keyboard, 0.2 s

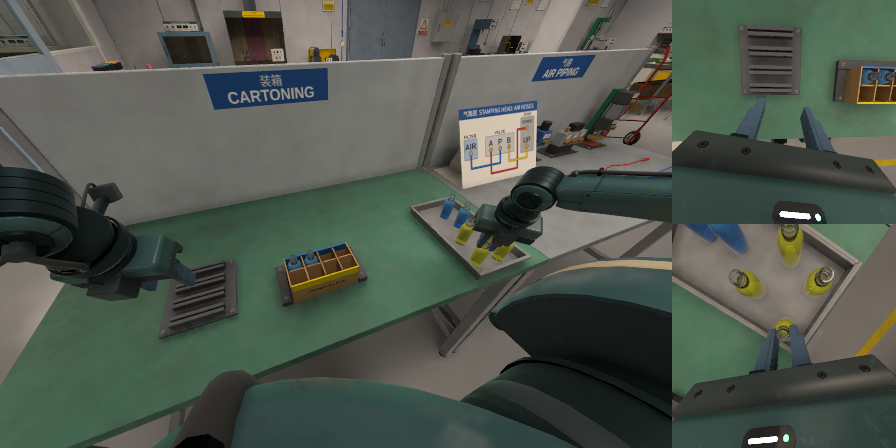R 379 410 390, 14 95 27, 90 0 -43, 16. L -274 313 215, -5 94 34, 99 0 15, 50. Base. Head -23 41. Camera 497, 0 66 75, 100 0 0

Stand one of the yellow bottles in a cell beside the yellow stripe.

R> r10 x16
